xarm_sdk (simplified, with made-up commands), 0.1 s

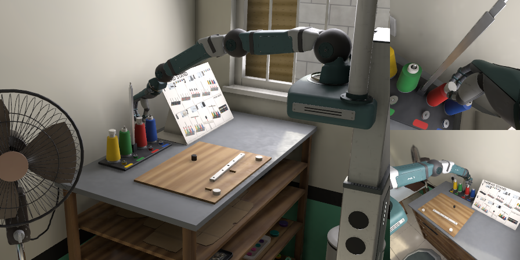R 834 -85 139, 2 5 -100, 98 -20 1, 15, tips 13 31 124, 24 64 125, 5 58 123. Base. Camera -328 1674 846, 43 -84 -34, -89 -46 0
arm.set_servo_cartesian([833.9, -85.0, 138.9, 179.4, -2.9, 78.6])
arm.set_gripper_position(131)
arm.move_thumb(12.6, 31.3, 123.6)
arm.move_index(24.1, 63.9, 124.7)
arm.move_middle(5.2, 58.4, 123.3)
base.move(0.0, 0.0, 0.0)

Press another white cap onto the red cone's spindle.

arm.set_servo_cartesian([833.8, -85.1, 136.3, 179.9, -2.8, 78.5])
arm.set_gripper_position(0)
arm.move_thumb(20.7, 66.0, 107.7)
arm.move_index(21.2, 44.8, 117.3)
arm.move_middle(5.5, 47.3, 117.6)
base.move(0.2, 0.0, 0.0)
